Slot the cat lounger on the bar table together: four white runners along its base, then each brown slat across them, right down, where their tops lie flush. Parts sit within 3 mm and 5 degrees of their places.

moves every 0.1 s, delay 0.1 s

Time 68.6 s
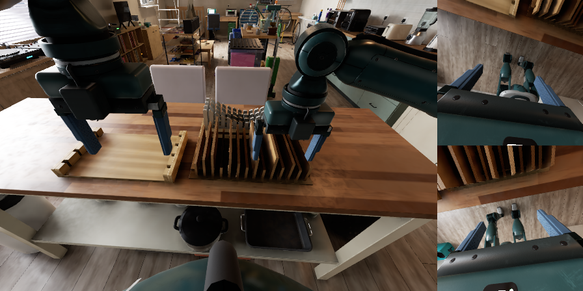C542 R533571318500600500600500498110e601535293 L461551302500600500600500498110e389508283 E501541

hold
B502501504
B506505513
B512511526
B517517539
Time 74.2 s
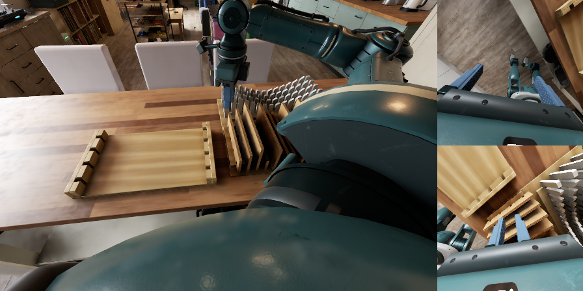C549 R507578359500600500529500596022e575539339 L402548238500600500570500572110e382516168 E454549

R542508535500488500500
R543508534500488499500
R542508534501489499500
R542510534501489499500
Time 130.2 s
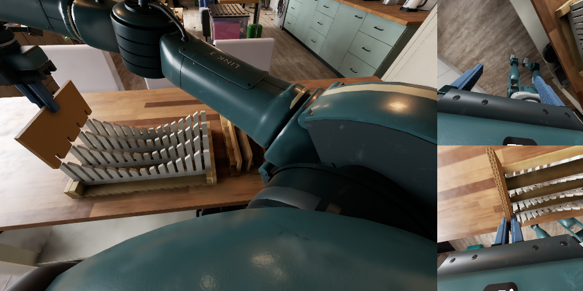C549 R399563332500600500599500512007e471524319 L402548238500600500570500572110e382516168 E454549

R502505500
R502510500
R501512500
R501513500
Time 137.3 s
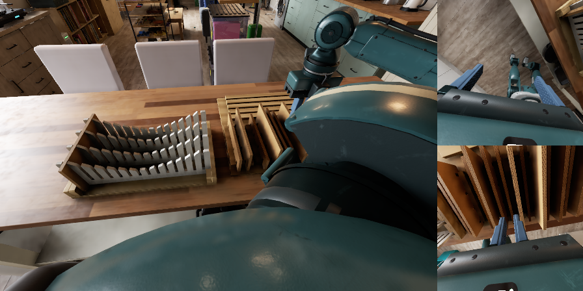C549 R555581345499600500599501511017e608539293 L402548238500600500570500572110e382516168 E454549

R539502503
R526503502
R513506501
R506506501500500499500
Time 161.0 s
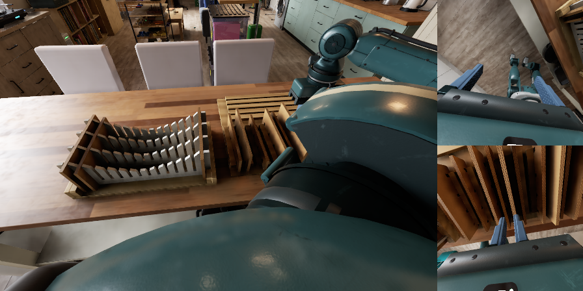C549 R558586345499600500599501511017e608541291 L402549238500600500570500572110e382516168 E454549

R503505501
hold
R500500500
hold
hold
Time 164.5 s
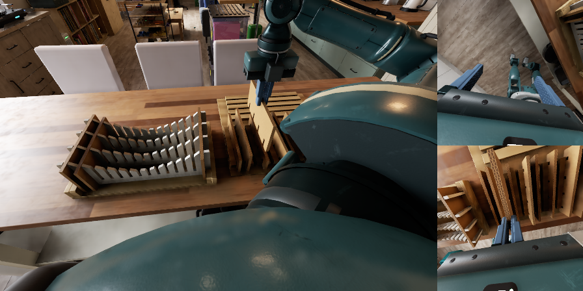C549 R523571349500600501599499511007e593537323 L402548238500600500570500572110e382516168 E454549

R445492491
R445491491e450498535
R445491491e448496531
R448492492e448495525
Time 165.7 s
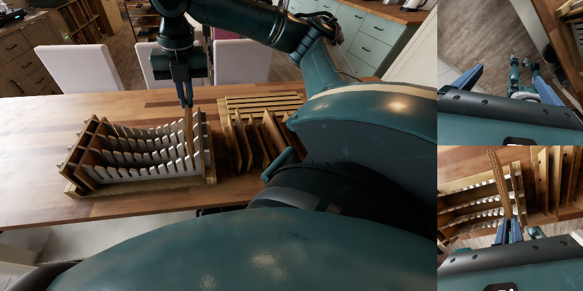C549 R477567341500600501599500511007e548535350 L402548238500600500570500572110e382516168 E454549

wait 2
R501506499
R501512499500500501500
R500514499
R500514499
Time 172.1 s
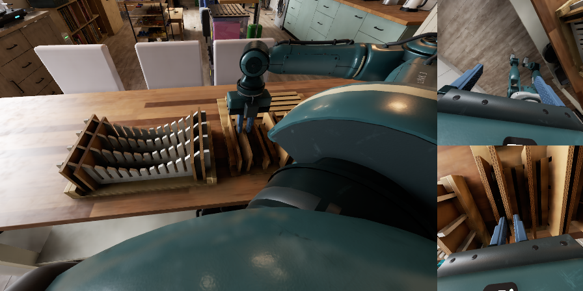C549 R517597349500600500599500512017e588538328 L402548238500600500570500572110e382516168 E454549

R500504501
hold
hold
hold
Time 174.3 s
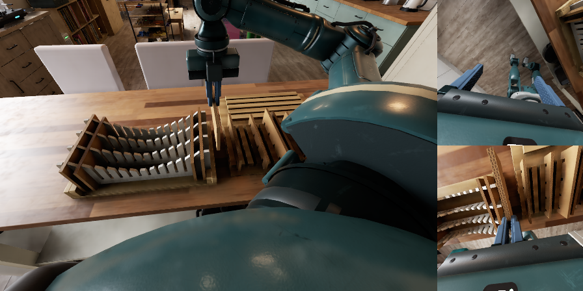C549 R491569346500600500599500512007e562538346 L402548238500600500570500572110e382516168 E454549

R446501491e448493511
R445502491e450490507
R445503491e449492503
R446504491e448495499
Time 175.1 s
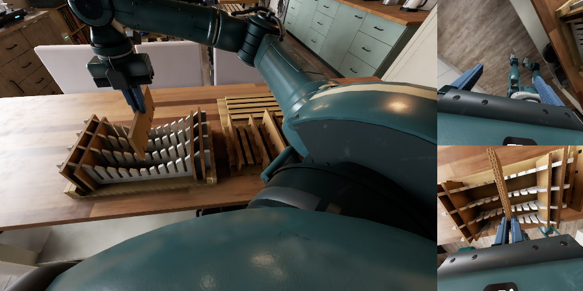C549 R444570338501600500599499512007e516534349 L402548238500600500570500572110e382516168 E454549

R448504492
R451503493
R460502494
R469503496
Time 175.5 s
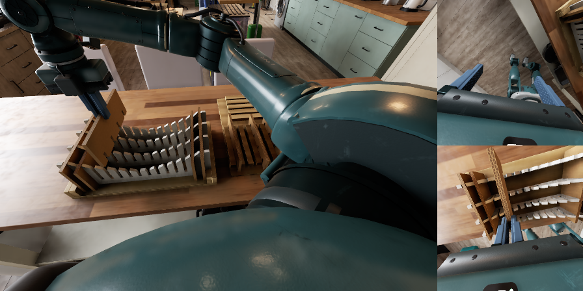C549 R422571334501600500599499512007e494533341 L402548238500600500570500572110e382516168 E454549

R481506498
R491507500
R498505501
R500502500
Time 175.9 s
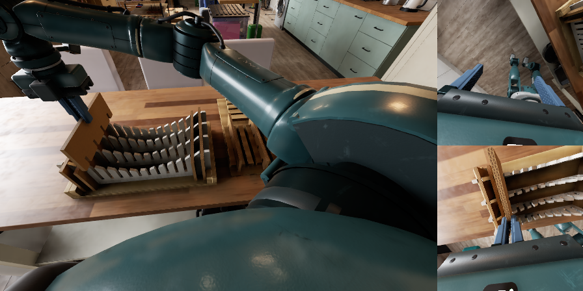C549 R413573333500600500599500512007e486533336 L402548238500600500570500572110e382516168 E454549

hold
hold
hold
R499505501500501500500e500498500
R499511502
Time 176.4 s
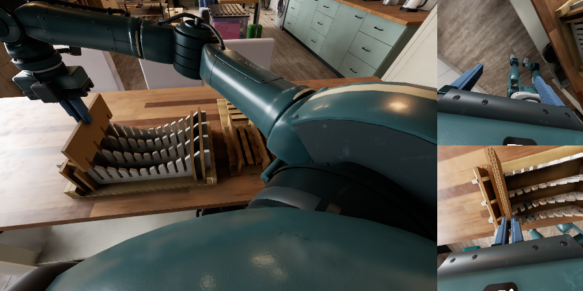C549 R413573333500600500599500512007e486533336 L402548238500600500570500572110e382516168 E454549

R500513502
R500514501499500500500
R500514500
R500514500
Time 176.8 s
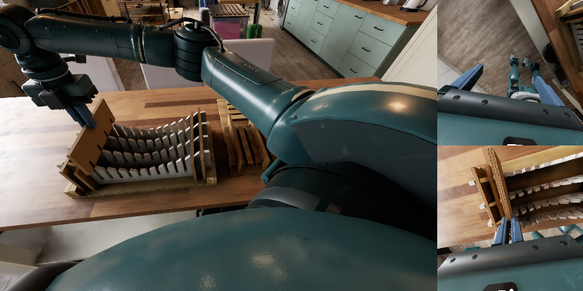C549 R412579334500600500599500511007e486535336 L402548238500600500570500572110e382516168 E454549

R500514500
R500513500
R500513500
R500514500
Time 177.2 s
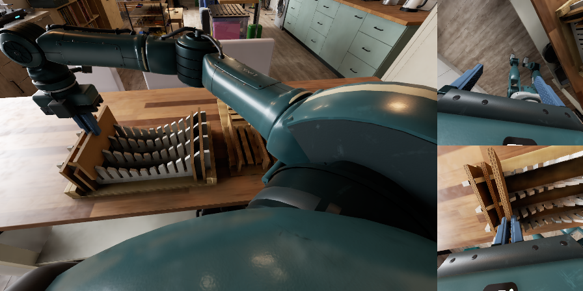C549 R412585334500600499599500511007e487539337 L402548238500600500570500572110e382516168 E454549

R500514500
R501513500
R501513500
R500514500
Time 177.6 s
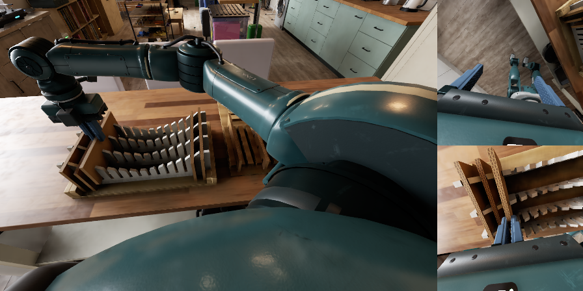C549 R412590334500600499599500511007e487542337 L402548238500600500570500572110e382516168 E454549

R500514500
R500513500
R500511500
R500509500
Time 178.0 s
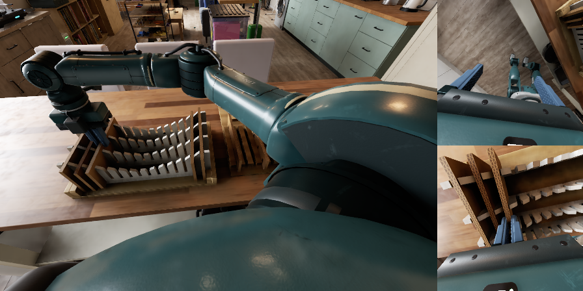C549 R412596334500600499599500511007e487545337 L402548238500600500570500572110e382516168 E454549

R500506500
hold
hold
R500501501500500500500
hold
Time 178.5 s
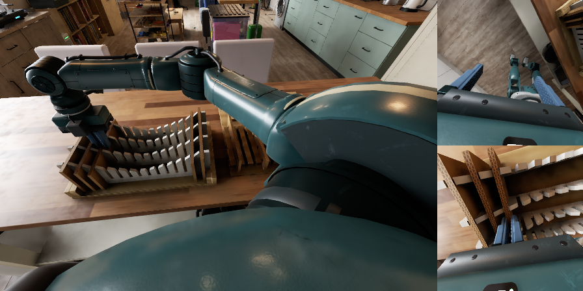C549 R412598334500600500599500511007e487546337 L402549238500600500570500572110e382516168 E454549

hold
hold
R500500500
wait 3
R500500500500500500510
hold
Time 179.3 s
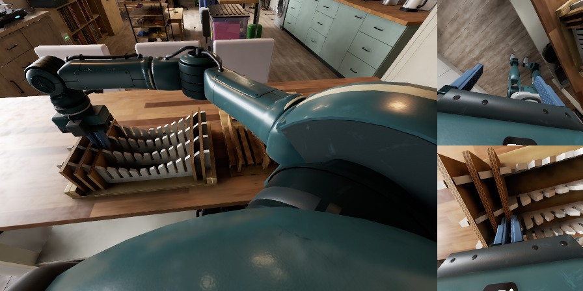C549 R412598334500600500599500511007e487546337 L402548238500600500570500572110e382516168 E454549

hold
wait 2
R500497500
R500492500
R501480500
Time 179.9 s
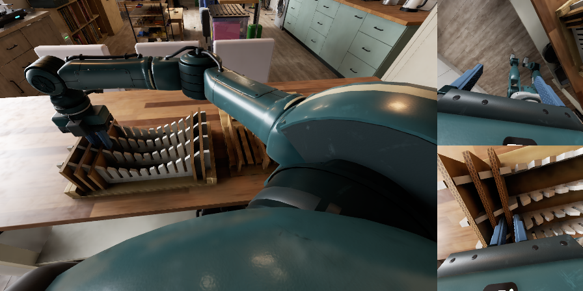C549 R412598334500600500599500511017e487546337 L402548238500600500570500572110e382516168 E454549

R502466500
R513465501
R529476503
R544489505
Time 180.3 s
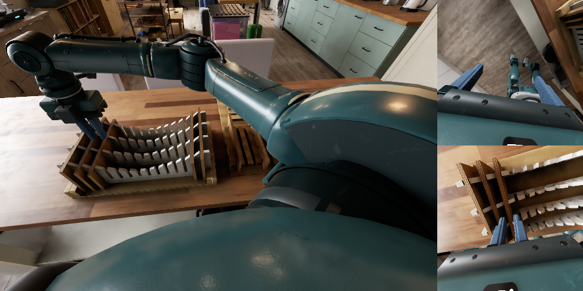C549 R415586334500600500599500511017e489541338 L402549238500600500570500572110e382516168 E454549

R553497505499500499500e549499524
R557501504
R557502504
R557503505
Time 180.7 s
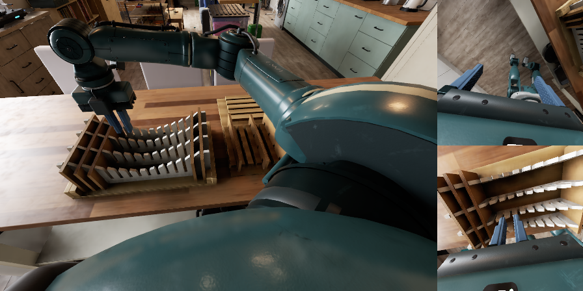C549 R435583336500600500599500511017e509540348 L402548238500600500570500572110e382516168 E454549

R558503505
R558502505
R557502505 L500500500
R557502505
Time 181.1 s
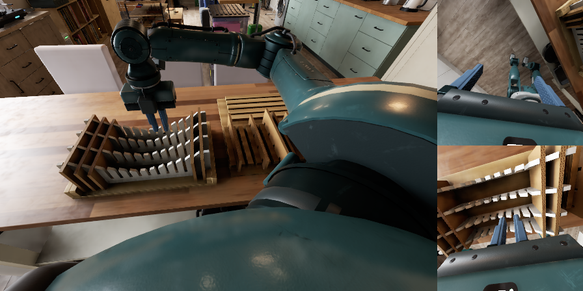C549 R460584338500600500599500511017e533542351 L402548238500600500570500572110e382516168 E454549

R558502505
R558502505
R557502505
R557502505
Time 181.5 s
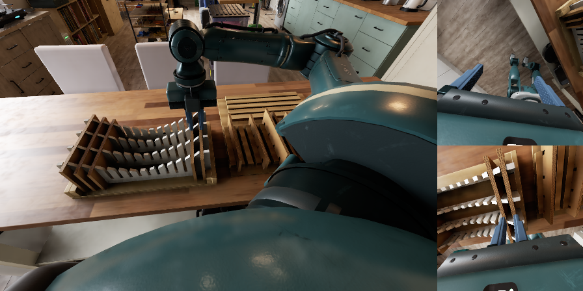C549 R484585340500600500599500511017e558542347 L402548238500600500570500572110e382516168 E454549

R557502505
R557502505
R557502505
R557502505e547493452
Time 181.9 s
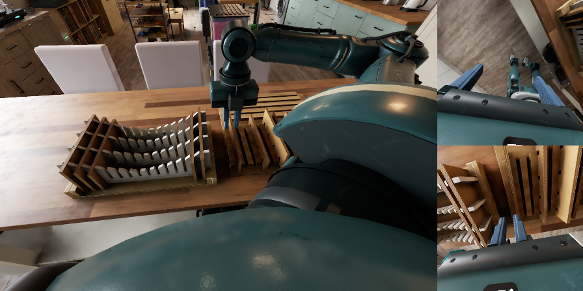C549 R509586342500600500599500511017e583539333 L402548238500600500570500572110e382516168 E454549

R557501505500499500500e541494448
R556501505e535495447
R557502505500500499500e527495449
R557502506e521495451
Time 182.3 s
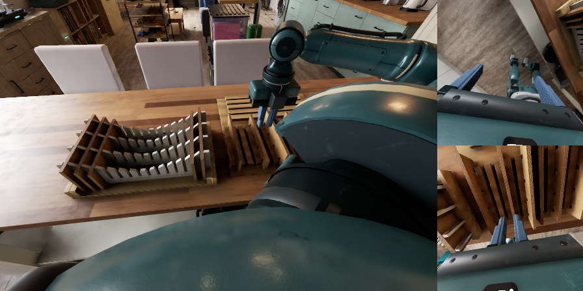C549 R533587344499600500599501512017e601536311 L402549238500600500570500572110e382516168 E454549

R557501506e517498453
R557501505e513499456
R557502505e508499463
R555502505e505498469
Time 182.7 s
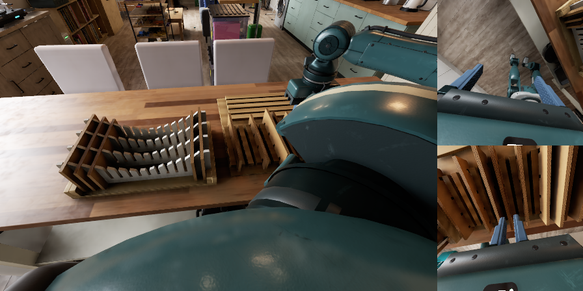C549 R557587346499600500599501512017e608535290 L402548238500600500570500572110e382516168 E454549

R553501505e503500475
R547501505e502500481
R538502504501500499500e501501487
R526504502
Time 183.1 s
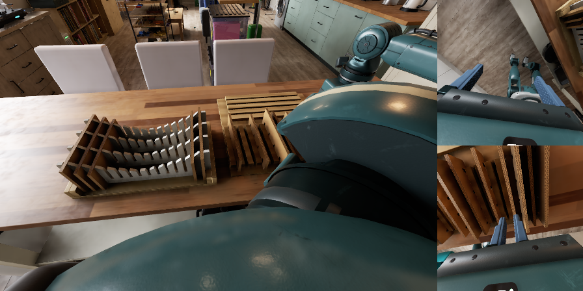C549 R580588348499600499599501512017e610534279 L402548238500600500570500572110e382516168 E454549

R513506501
R505506501
hold
hold
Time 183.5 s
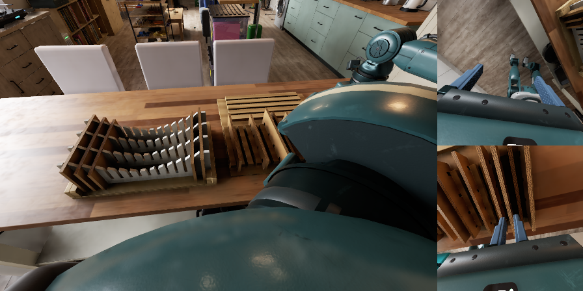C549 R587590348500600500599500512017e610535277 L402549238500600500570500572110e382516168 E454549

hold
hold
R499502504
R498506509
R497511515
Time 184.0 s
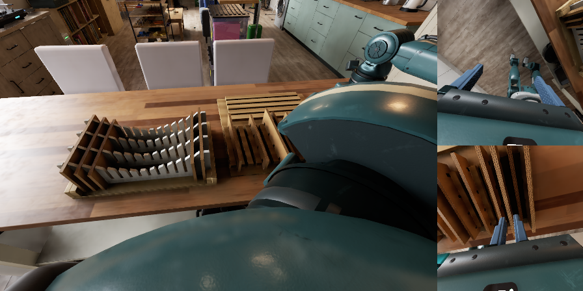C549 R587591349500600500599500512017e610535277 L402549238500600500570500572110e382517168 E454549

R497514518
R497516515
R498515511
R499512506
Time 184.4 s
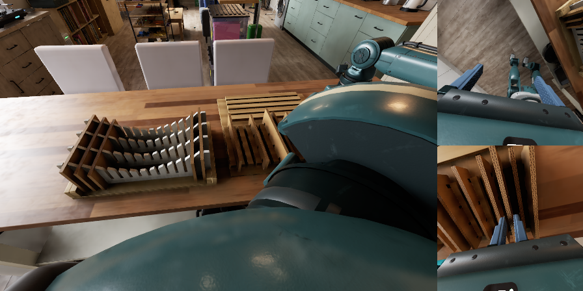C549 R586598356500600500599500512017e609536285 L402549238500600500570500572110e382516168 E454549

R499508504
R500504502
hold
hold
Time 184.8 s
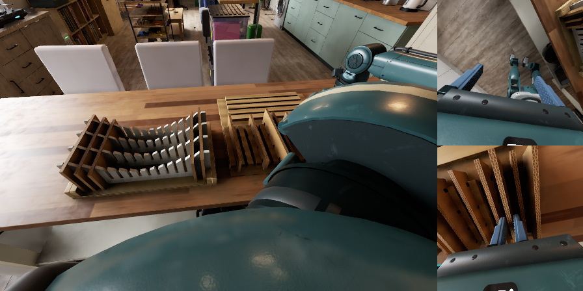C549 R586600357500600500599500512017e609536287 L402549238500600500570500572110e382516168 E454549

R500500500500500501483
hold
hold
hold
hold
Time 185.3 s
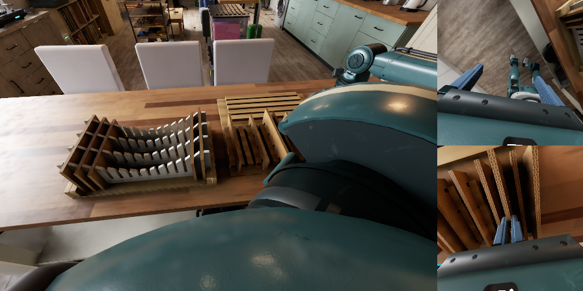C549 R586600357499600500599501512007e609537286 L402549238500600500570500572110e382516168 E454549

hold
R500494499
R500485500
R499471500e500499499
R497461500e500498500
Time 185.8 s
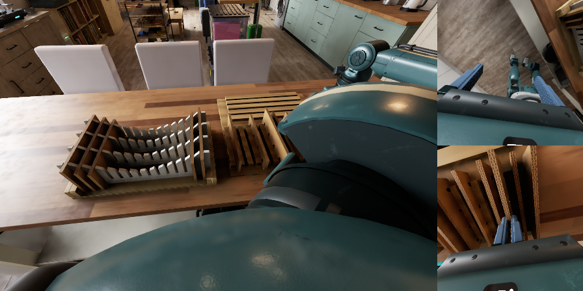C549 R586596357499600500599501512007e609536286 L402549238500600500570500572110e382517168 E454549

R488459498e499494503
R477463497e498495509
R462476494
R450487493
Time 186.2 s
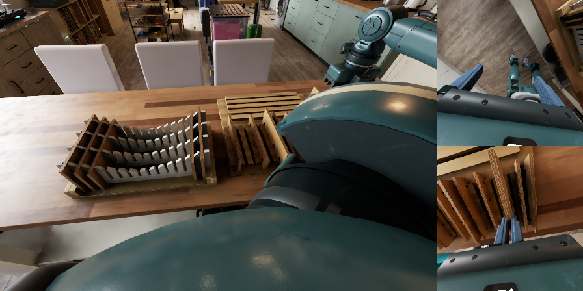C549 R579579356499600501599501511007e609534289 L402548238500600500570500572110e382516168 E454549

R445494492
R444495491
R444494491
R445494492e486504537
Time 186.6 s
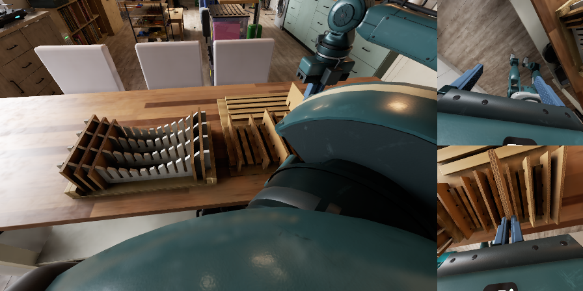C549 R558576353500600500599500512007e607533297 L402549238500600500570500572110e382516168 E454549

R445494492
R444493492
R445494491
R445494491
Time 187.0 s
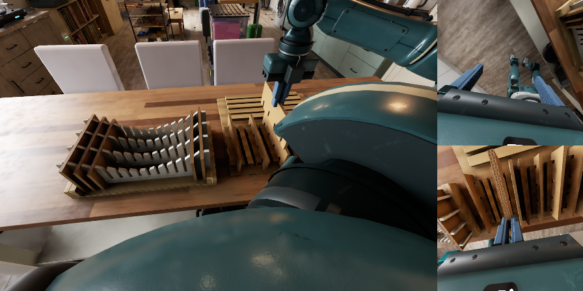C549 R535573350500600500599500512007e599534314 L402548238500600500570500572110e382516168 E454549

R445494491
R445494492
R446494492
R445493491e447505536
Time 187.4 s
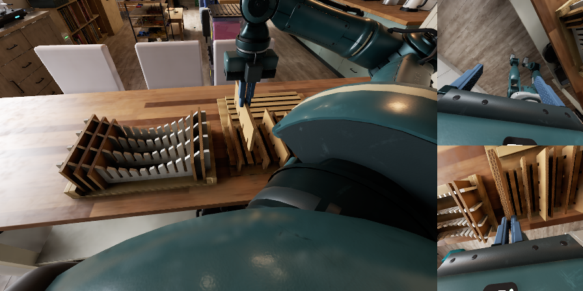C549 R511570346500600500599500512007e582538334 L402548238500600500570500572110e382516168 E454549

R445493491500501500500e444501530 Le500499499
R446494492e444499525
R449496492e449495517 Le500501501
R454499493e457489511
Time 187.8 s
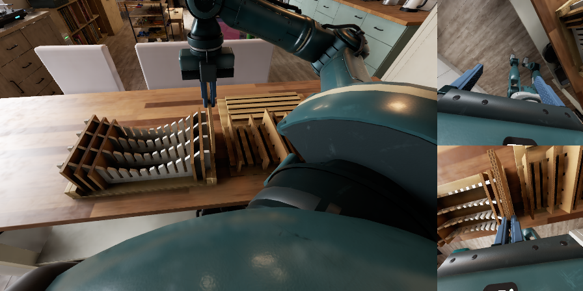C549 R488568343501600500599499511007e558539347 L402549238500600500570500572110e382516168 E454549

R464506494e471490506
R474513496e479496503
R486514498
R495511500
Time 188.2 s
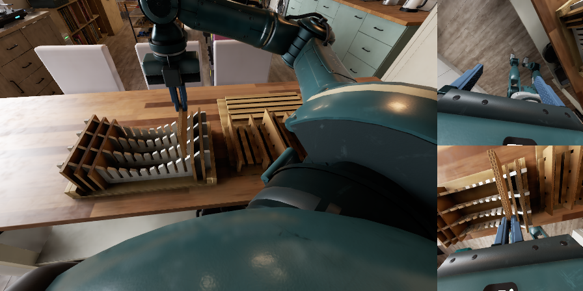C549 R471570340501600500599499511007e542536351 L402548238500600500570500572110e382516168 E454549

hold
hold
R500500500
hold
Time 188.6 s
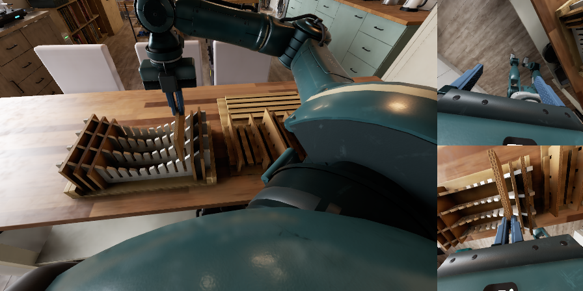C549 R470572340500600501599500511007e542537351 L402548238500600500570500572110e382516168 E454549

hold
R500506500499499500500
R500512499499499501500
R500515500
R501515500
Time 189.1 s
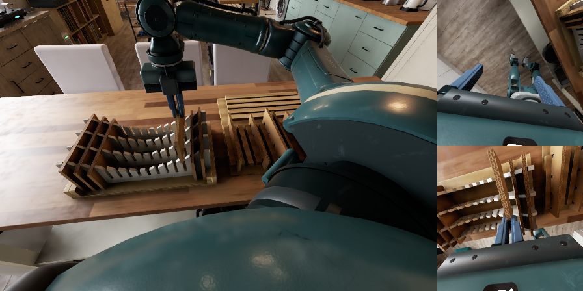C549 R470575340500600500599500512007e543538351 L402548238500600500570500572110e382516168 E454549

R501514500
R500514500
R500514499
R500514499
